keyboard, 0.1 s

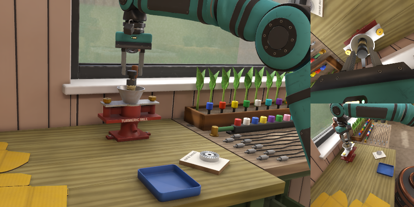R -64 154 1078, 0 100 0, -99 0 -11, 40. Camera 372, 2 23 97, 100 -7 0

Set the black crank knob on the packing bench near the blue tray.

> e12
